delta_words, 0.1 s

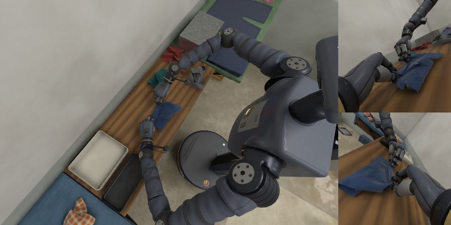R 0 840 411, -17 96 -24, -54 -29 -79, 0, tips 17 45 122, 25 56 126, 6 53 125, -10 43 56, -22 42 51. L -43 842 299, 11 68 73, 16 71 -69, 0, tips 12 -39 126, 17 -51 125, 6 -51 128, -10 -43 56, -22 -42 51. Base. Camera 876, 6 92 38, 100 -7 0

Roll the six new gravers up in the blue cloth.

R down 11 tipaway 1 open 1t500516493i497488495m500491495l500500500 L left 1 down 6 away 1 tipaway 1 open 1t506470488i502516494m498515491r500500501l501500500 B500500500
